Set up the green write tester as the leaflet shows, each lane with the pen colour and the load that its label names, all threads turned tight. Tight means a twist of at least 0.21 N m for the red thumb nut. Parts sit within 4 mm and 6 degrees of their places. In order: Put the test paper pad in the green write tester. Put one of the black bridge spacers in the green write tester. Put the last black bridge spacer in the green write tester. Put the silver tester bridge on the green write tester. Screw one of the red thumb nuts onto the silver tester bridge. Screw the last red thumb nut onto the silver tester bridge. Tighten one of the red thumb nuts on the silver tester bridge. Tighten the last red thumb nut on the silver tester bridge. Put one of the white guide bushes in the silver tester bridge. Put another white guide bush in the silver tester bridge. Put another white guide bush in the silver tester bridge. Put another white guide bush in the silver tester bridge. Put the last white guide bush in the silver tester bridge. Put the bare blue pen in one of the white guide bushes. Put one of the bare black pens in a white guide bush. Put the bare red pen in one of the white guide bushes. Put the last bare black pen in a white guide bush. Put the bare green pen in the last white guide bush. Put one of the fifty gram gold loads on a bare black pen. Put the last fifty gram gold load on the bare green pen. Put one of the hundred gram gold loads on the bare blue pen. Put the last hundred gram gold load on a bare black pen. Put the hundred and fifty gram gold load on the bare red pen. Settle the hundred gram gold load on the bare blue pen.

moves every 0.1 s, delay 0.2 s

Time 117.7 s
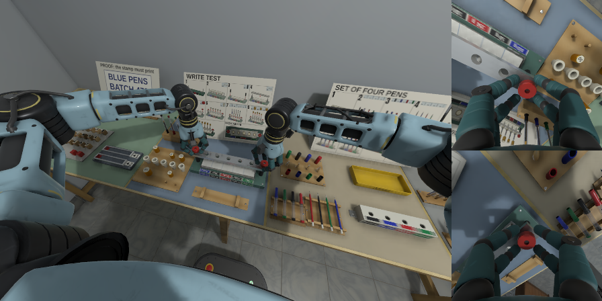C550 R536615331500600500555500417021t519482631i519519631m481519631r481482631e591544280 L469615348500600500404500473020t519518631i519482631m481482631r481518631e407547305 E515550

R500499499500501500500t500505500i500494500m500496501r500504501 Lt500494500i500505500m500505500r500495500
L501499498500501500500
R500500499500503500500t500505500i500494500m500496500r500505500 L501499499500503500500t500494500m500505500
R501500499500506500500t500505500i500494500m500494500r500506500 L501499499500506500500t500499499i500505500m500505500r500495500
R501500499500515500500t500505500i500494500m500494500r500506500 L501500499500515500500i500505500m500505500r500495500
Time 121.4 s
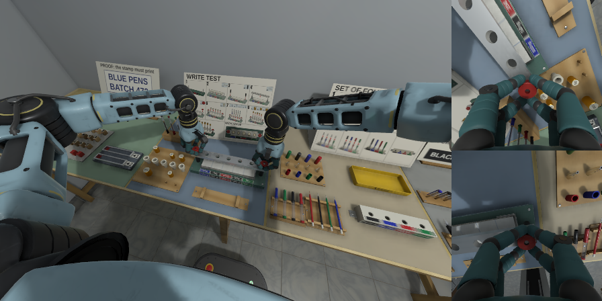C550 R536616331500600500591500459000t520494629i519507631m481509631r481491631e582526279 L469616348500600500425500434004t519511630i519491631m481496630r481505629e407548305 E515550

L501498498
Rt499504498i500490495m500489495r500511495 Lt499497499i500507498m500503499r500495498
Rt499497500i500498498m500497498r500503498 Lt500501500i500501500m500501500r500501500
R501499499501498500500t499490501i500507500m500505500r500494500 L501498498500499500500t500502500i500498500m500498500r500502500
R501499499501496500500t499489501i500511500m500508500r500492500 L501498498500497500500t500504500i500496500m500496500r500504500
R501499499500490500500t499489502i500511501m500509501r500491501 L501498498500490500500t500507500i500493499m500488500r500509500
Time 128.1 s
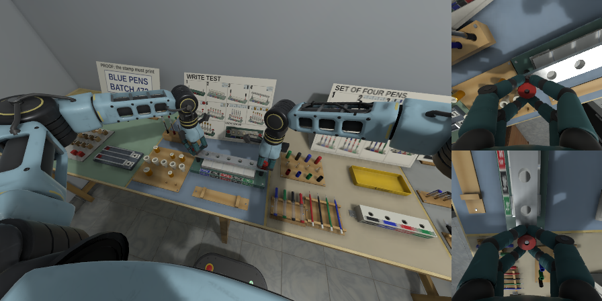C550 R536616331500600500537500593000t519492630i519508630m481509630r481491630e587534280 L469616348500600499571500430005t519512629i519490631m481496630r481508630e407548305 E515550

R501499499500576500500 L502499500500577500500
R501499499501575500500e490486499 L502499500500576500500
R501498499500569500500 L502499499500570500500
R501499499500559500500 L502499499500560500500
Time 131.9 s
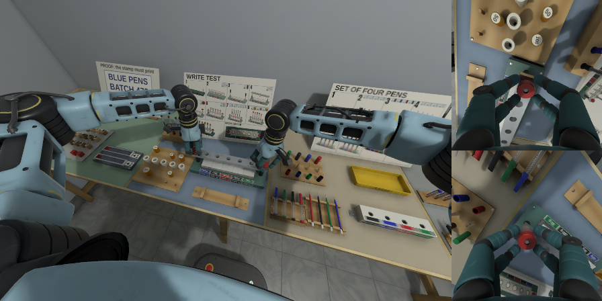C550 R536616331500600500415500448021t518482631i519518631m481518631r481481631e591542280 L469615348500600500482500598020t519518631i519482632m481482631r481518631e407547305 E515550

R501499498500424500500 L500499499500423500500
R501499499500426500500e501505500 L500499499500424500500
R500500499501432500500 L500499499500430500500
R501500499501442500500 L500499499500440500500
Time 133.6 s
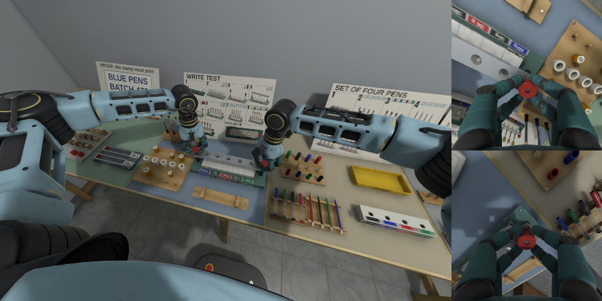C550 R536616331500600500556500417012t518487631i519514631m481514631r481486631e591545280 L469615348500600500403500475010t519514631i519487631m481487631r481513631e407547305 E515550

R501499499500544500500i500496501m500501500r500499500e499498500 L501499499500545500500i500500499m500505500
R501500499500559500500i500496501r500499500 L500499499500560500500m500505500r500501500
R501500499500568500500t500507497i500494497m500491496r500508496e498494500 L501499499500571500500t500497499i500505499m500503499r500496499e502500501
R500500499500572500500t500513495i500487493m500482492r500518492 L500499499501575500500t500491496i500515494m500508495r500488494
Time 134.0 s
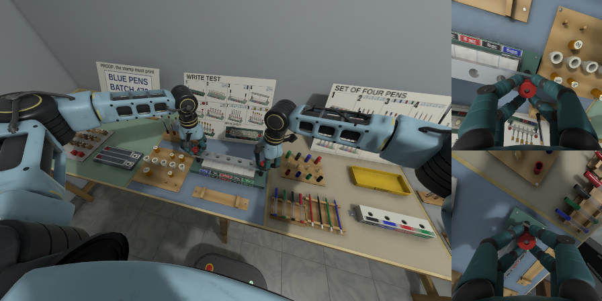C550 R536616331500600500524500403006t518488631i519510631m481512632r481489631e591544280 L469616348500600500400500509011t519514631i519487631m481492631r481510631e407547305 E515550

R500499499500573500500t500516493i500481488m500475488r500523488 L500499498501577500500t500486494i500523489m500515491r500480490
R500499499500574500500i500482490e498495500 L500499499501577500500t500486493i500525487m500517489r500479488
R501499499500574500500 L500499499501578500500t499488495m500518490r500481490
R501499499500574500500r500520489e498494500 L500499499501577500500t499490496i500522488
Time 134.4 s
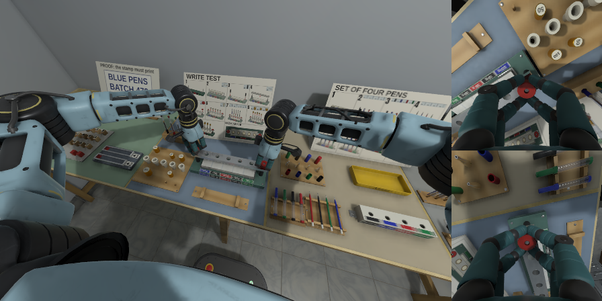C550 R536616331500600500446500416000t519494629i519507630m481508630r481492630e591543280 L469616348501600500441501581004t519510629i519489631m481495630r481506630e407547305 E515550

R501498499500574500500 L500499500501577500500i500522488m500518490
R501498499500574500500e497492500 L500499500501577500500e502498501
R501499499500574500500 L500499500501577500500
R501499499500574500500 L500498500501577500500
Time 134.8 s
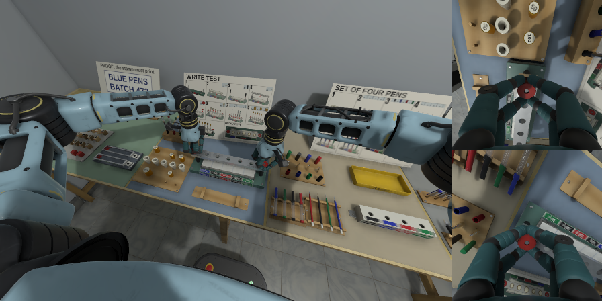C550 R536616331500600500401500484000t519494629i519507630m481508630r481493630e590541280 L469616348500600500525500597002t519509629i519490631m481495630r481506630e407548305 E515550

R501499499500574500500e497493500 L500499500501577500500
R501499499500574500500 L500499501501578500500
R501498499501574500500e496491500 L500499501501578500500
R501499499500572500500 L501499501500577500500
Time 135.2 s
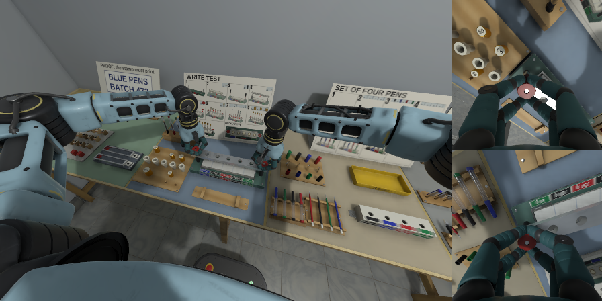C550 R536616331500600500423500563000t519494629i519507630m481508630r481493630e589539280 L469616347500600500591500542002t519509629i519490630m481495630r481506630e407548305 E515550

R501499499500566501500e496492500 L501499501500577500500
R501499499500559501500 L501498501500577500500e502498501
R501498499501549500500 L501499501501577499500
R501498499501541500500 L502499501501577499500
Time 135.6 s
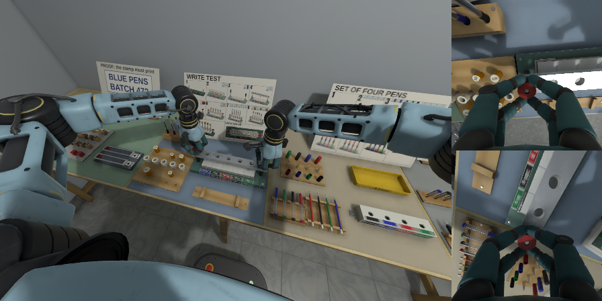C550 R536616331500600500492500600000t519494629i519507630m481508630r481493630e588536280 L469616348500600499590500457002t519509629i519491630m481495630r481506630e407548306 E515550

R501498499500536500500t499509495i500486492m500483491r500517491 L502499500501577499500
R501499499500534500500t499507497i500489495m500486494r500513494e496495501 L502499500501578500500
R501499499500533500500t499508497i500488494m500485493r500515493 L502499500500578500500
R501499499500533500500t499510495i500486492m500482491r500517491 L502499500500576500500
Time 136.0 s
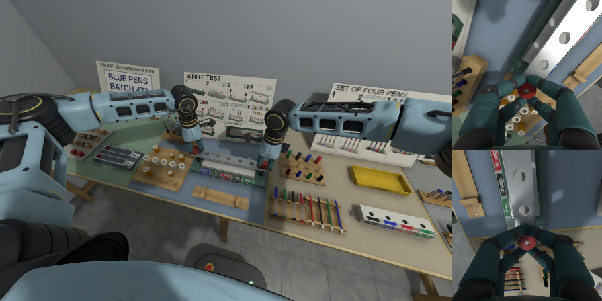C550 R536616331500600500539500592000t519494629i519507630m481508630r481493630e588534280 L469616348500600500524500403002t519509630i519491630m481495630r481506630e407548305 E515550

R501499499500533501500t499512494i500484491m500480489r500519490 L502499499500570500500
R501499499500533501500i500483490m500479488r500520489e497495500 L502499499501560500500e502498501
R502498499501533500500 L502499499501540500500
R502498499501532500500 L501498499500521500500
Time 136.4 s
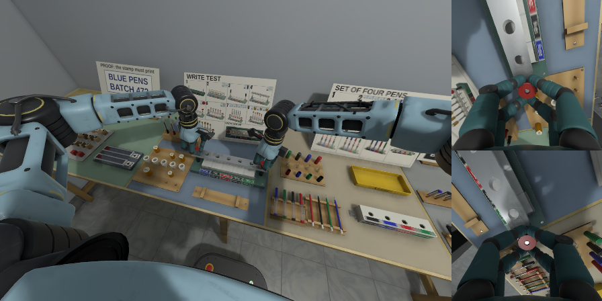C550 R536616331500600500570500572000t519494630i519506629m481508631r481494630e587533280 L469616348500600500443500418002t519509630i519491630m481495629r481506630e407549305 E515550

R501498499500527500500i500484491r500518490
R501499499500495500500 L501499499500498500500
Rm500479489
hold
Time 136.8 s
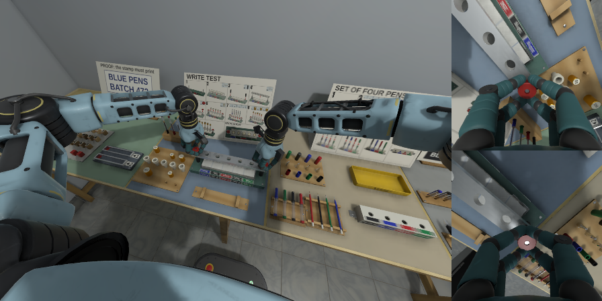C550 R536617331500600500589500545000t519493630i519504629m481508630r481496629e586531279 L469616348500600500424500435002t519509630i519491630m481495629r481506630e407548305 E515550

Rt499512494
hold
Ri500484491m500481489r500518490 Lt499493497i501515493m500513493r500486493
Rt499504497i500493495m500489494r500509494 Lt500498499i500504498m500504498r500496498
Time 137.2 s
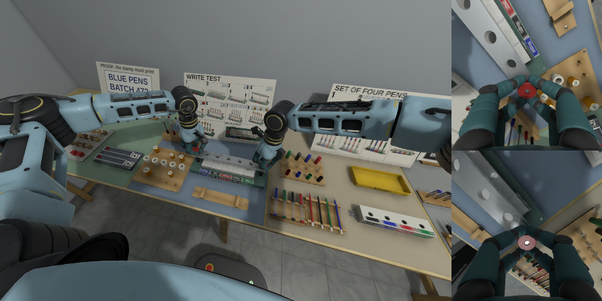C550 R536617331500600500582500558000t519494629i519506629m481507630r481495630e586532280 L469616348500600500426500433003t519510630i519491630m481495630r481507630e407548305 E515550

R501497499t499491500i500507500m500505499r500493499 L501499499500499500500t500501500i500499500m500499500r500501500
R501490498t499484502i500516502m500515501r500484501 L501499499500497500500t500503500i500497500m500497500r500503500
R503480497t499483502i500518503m500516501r500482502e502489495 L501499498500493500500t500505500i500495500m500493500r500507500
R511467491i500519502m500516501r500483502e511481488 L501499498501483500500t499507501i500492500m500488501r500510501
R520461484t500496501i500508501m500507501r500492501e520478481 L501500498500471500500t499508501i500492500m500486501r500512501
R532457477i500502500m500501500r500499500e531477472 L500499498500453500500t499503501i500495500m500490501
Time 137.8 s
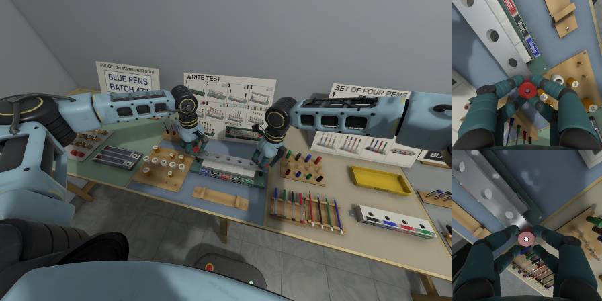C550 R536613330500600500582500558025t519478631i519519631m481520631r481480631e586531279 L469616348500600500429500429011t519514630i519487631m481491630r481511630e407548305 E515550

R541458471t500501500i500498500e537480465 L501499499500439500500i500499500m500497500r500503500
R546461467e540483459 L500499499500429500500t500498500m500501500r500499500
R548463465e540487455 L501499499500425500500
R549464464e539492452 L500499499500423500500
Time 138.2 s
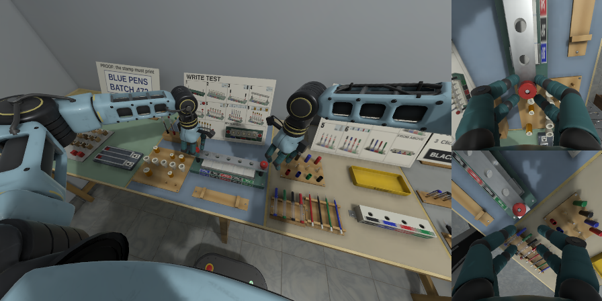C550 R547599324500600501582499558031t519477631i519524631m481524631r481476631e595523271 L469616348500600500475500403021t518519631i519481631m481480631r481520631e406548305 E515550

R549464464e536496451 L500499499500423500500
R550464464e533500449 L500500499500423500500
R550465464e529504449 L500500499500424500500
R550465463e526509450 L500500499500424500500
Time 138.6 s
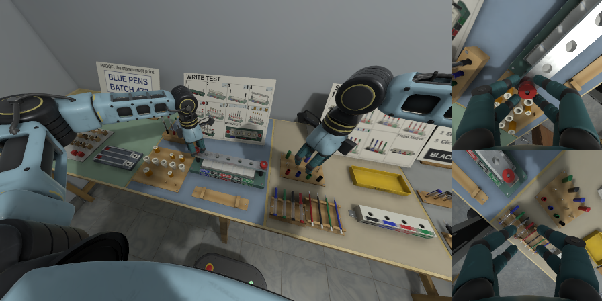C550 R563587313499600502582499558030t519477631i519523631m481524631r481476631e609520255 L469616348500600500558500419020t518518631i519482631m481482631r481518631e406548305 E515550

R549467464e523513452 L500499499500423500500
R549474465e521518455 L500499499500423500500
R545485467e517521461 L500499499500423500500
R532501476 L500499499500423500500
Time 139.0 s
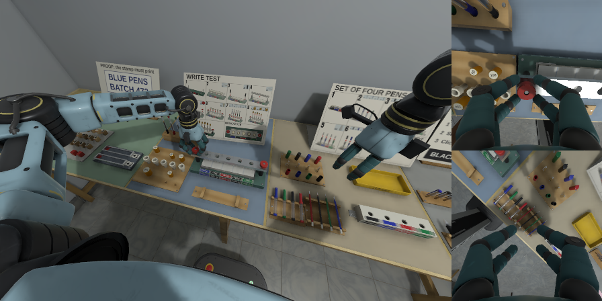C550 R579576301499600502582500558030t519477631i519523631m481524631r481476631e619522237 L469616348500600500600500493020t518518631i519482631m481482631r481518631e406548305 E515550

R517512486 L500499499500423500500
R506512495 L499500499500424500500
L499500499500424500500
R499502499 L499500499500424500500e502497501
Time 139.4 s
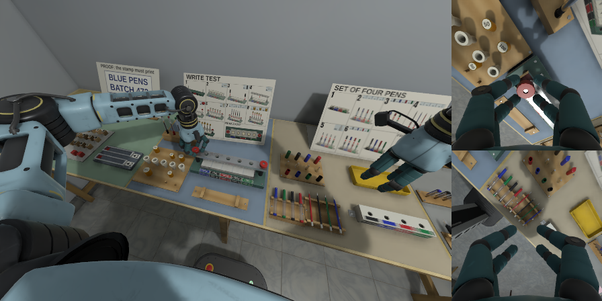C550 R589576295499600501582500558030t519477631i519523631m481524631r481477631e624529226 L469616348500600500569500572020t518518631i519482631m481482631r481518631e406548306 E515550

L500499499500423500500
L500499499500423500500
L500499499500423500500
L500500499499423499500
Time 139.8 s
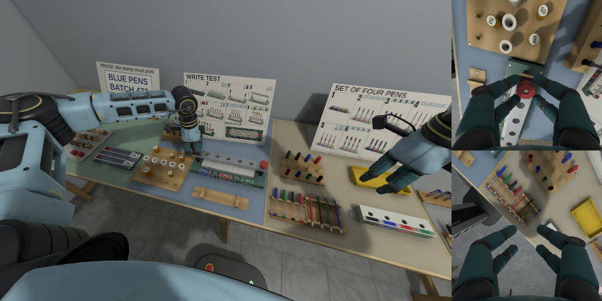C550 R589577294500600500582500558030t519477631i519523631m481524631r481477631e624529226 L469616348500600501489499599020t518518631i519482631m481482631r481518631e406547305 E515550

L500500499500423499500
L499500499500423499500e502497501
L499499499500425500500
L499499499500432500500
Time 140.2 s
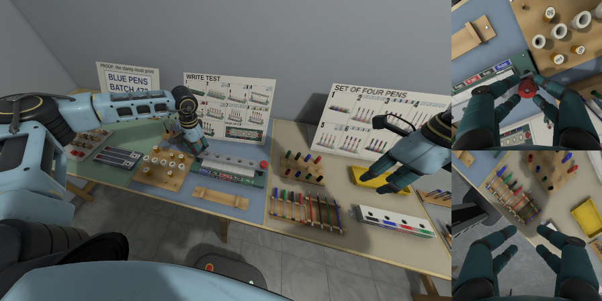C550 R589577294500600500582500558030t519477631i519523631m481524631r481477631e624529226 L469616348500600500416500555020t518518631i519482631m481482631r481518631e406548305 E515550

L500499499499442500500
L500500499500462500500
hold
L499500499
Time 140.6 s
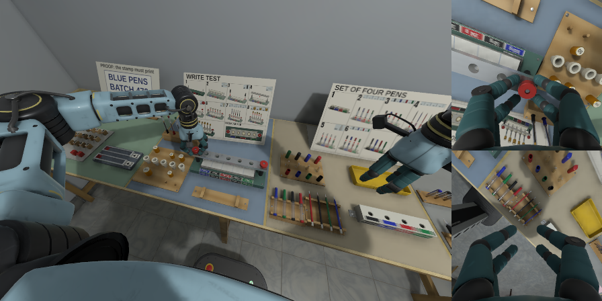C550 R589577294500600500582500558030t519477631i519523631m481524631r481477631e624529226 L469616348500600500402500483020t518518631i519482631m481482631r481518631e407547306 E515550

hold
hold
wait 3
L499500499
hold
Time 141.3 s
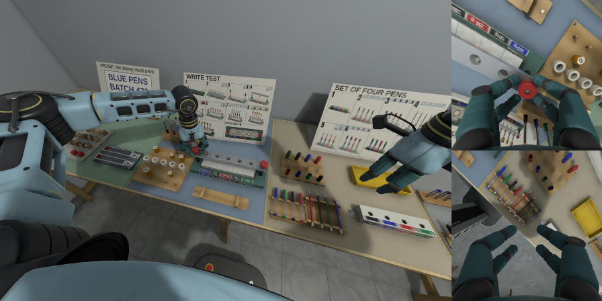C550 R589577294500600500582500558030t519477631i519523631m481524631r481477631e624529226 L469616348500600500404500473020t518518631i519482631m481482631r481518631e407547306 E515550

hold
Lt500499500
Lt500495500i500504500m500504500r500496500
L499499500500501499500
L499499500500503499500t500495500r500496500
L499499499500506500500t500495500i500504500m500504500r500496500
L500500499500515500500t500501500i500504500m500504500r500496500
L500500499500526500500r500496500
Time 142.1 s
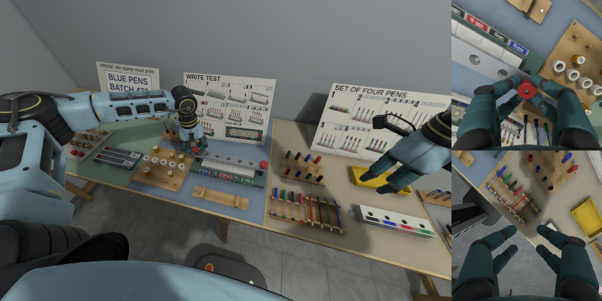C550 R589577294500600500582500558030t519477631i519523631m481524631r481477631e624529226 L469616348500600500403500474012t518513631i519485631m481485631r481515631e406547305 E515550

L500500500500542500500i500499500m500504500r500496500
L499499499500555500500m500504500r500496500
L499499499500563500500m500499500r500495500
R499499499 L500499499501567500500t500496499i500506498m500503499r500496498e500498500
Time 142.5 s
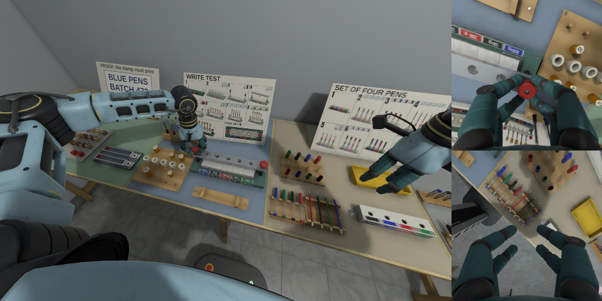C550 R589577294500600500582500558030t519477631i519523631m481524631r481477631e624529226 L469616348500600500400500499011t519514631i519487631m481489631r481511631e406547305 E515550

L500500499501568500500t500491496i500515494m500511495r500489494
L500499498501568500500t500486494i500523490m500518491r500482490
L499499498500568501500t500487494i500522489m500518490r500481489
L499499499500568501500m500517490
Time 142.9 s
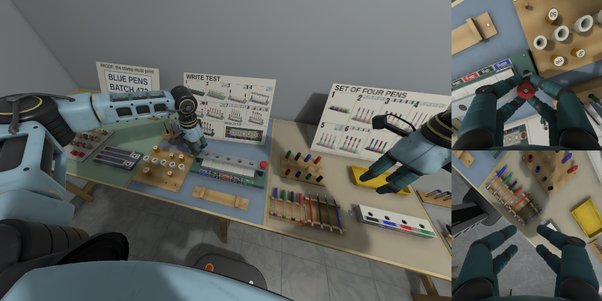C550 R589577294500600500582500558030t519477631i519523631m481524631r481477631e624529226 L469617348501600500425500567008t519512630i519487631m481493630r481507630e406548305 E515550

L498498499500568500500i500520490m500514492r500486492
L498498499501568500500m500515492r500485492e499498499
L498498500501568500500
L498498500501568500500
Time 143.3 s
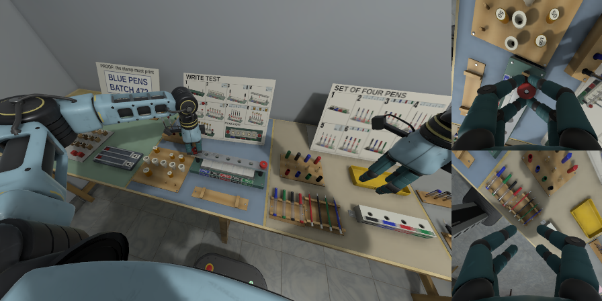C550 R589577294500600500582500558030t519477631i519523631m481524631r481477631e624530226 L469617348500600499494501600003t519509629i519490630m481497628r481503628e406549305 E515550

L498498500500568500500
L498498501500567500500
L498498501501562500500
L499498501501555500500e500499500
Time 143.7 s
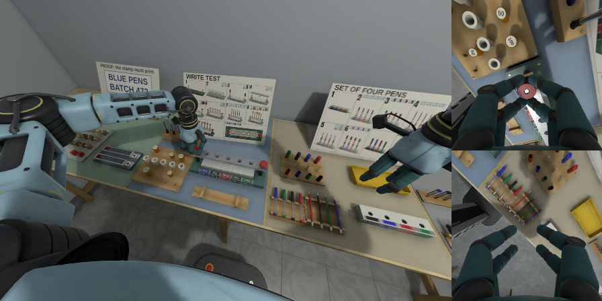C550 R589577294500600500582500557030t519477631i519523631m481524631r481477631e624529226 L469616348500600500566500575003t519509629i519490630m481497629r481503629e406548306 E515550

L499498501501547500500
L499498501500541500500
L499498501500537500500
L499498501500536499500
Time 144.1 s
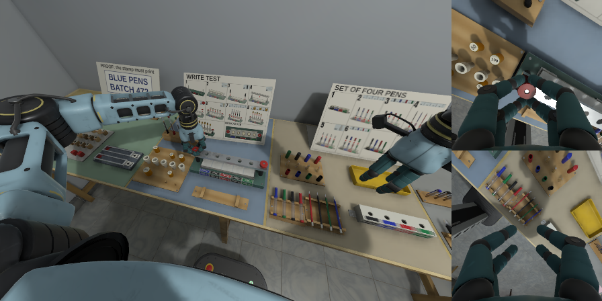C550 R589577295500600500582500558030t519477631i519523631m481524631r481477631e624529227 L469617348500600500598500519003t519509629i519490630m481497629r481503629e406548306 E515550

L499498501501536499500
L500498501501536499500e502497501
L500498501501536500500
L500498501501535500500
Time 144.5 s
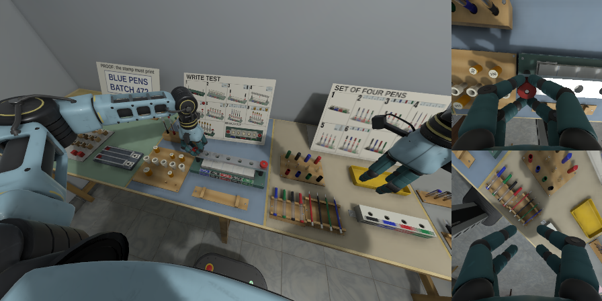C550 R589577295500600500582500558030t519477631i519523631m481524631r481477631e624529227 L469617348500600499597500477003t519509629i519490630m481497629r481504629e406549305 E515550

L500498501501535500500
L500498501500535500500
L500498501500536500500
L501498501500536500500
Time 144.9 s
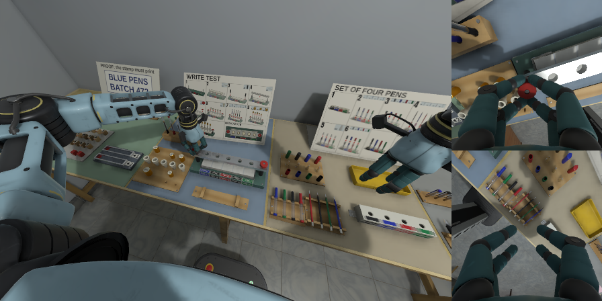C550 R589577295500600500582500558030t519477631i519523631m481524631r481477631e624529227 L469617348500600500580500440003t519509629i519490630m481497629r481504629e406548305 E515550

L501498500501536499500
L501498500501536499500
L501498500501536499500
L501498500500536500500
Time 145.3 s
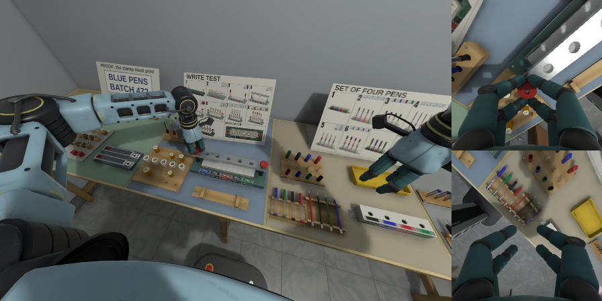C550 R589577295500600500582500558030t519477631i519523631m481524631r481477631e624529226 L469617348500600500549500413003t519509629i519490630m481498629r481504629e406549306 E515550

L501498500500535500500t499490496i501520490e502496501
L501498500500535500500t499489495r500483490
L501498500501536500500
L501498499501536500500
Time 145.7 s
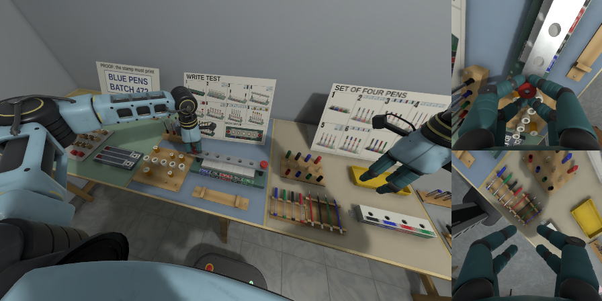C550 R589577294500600500582500558030t519477631i519523631m481524631r481477631e624529226 L469617348500600500511500401003t519509629i519490630m481498628r481505629e406549305 E515550

L501498499500536500500
L501498499500536500500
L500498499500536500500
L500498499500536500500
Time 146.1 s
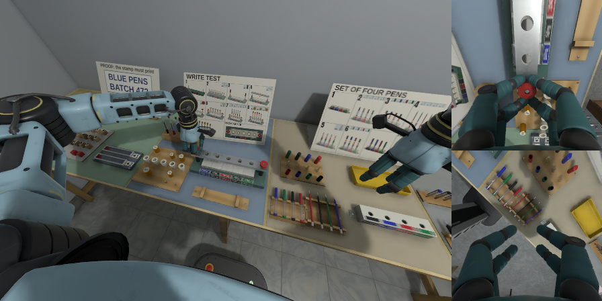C550 R589577294500600500582500558030t519477631i519523631m481524631r481477631e624529226 L469616348500600500470500404002t520508629i519490630m481498628r481506630e406548305 E515550

L500498499500533500500t499492497i500518492m500511494r500482491
L500498499500528500500t498491496i500520490m500512493r500479489
L500498499500519500500i500521489m500513492r500478488
Lt498491496i500521489m500514492r500476487
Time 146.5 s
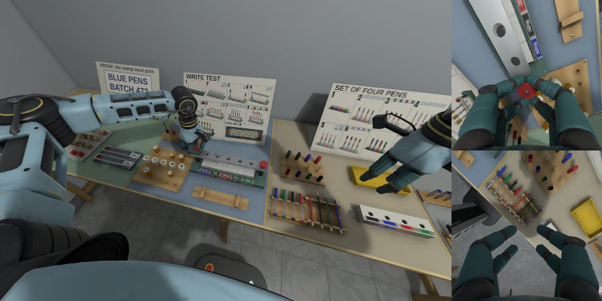C550 R589577294500600500582500558030t519477631i519523631m481524631r481477631e624529226 L469616348500600500435500424000t520506629i519491630m481499628r481509631e406549305 E515550

hold
hold
hold
hold
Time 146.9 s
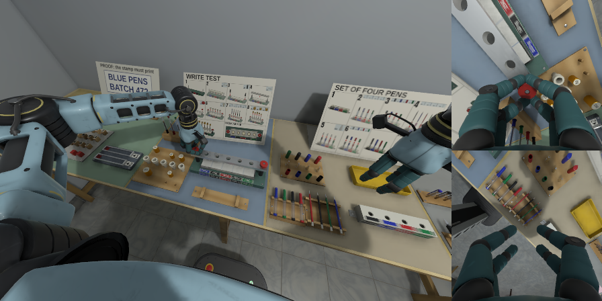C550 R589577294500600500582500558030t519477631i519523631m481524631r481477631e624529226 L469616348500600500424500435000t520504628i519491630m481500627r481509631e406549305 E515550

hold
hold
L499497499
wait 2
Lt499494497i500519491m500511494r500479489
L499497499500500500500t499502500i500508496m500500499r500490495
L499497499500498500500t499511502i500496500m500487503r500504499
L499497498500495500500t498514502i500492500m500483503r500508499
L499498498500486500500t498514502i500491500m500481503r500508500
L500499498500474500500t498510501i500493500m500483502
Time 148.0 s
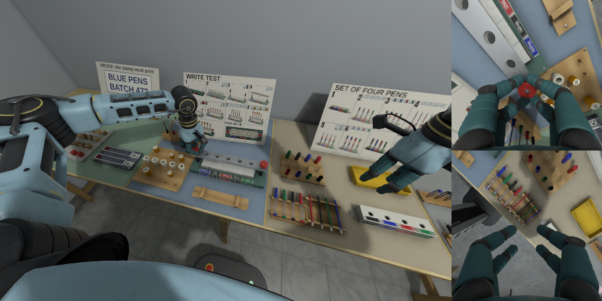C550 R589577294500600500582500558030t519477631i519523631m481524631r481477631e624529226 L469616348500600500425500434005t520509630i519488631m481496628r481511631e406549305 E515550

L500500499500456500500t499502500i500497500m500493501e503498502
L500500500500441500500t500499500m500500501
L500500499500431499500t500497500i500501500m500503500
L499500499500426499500
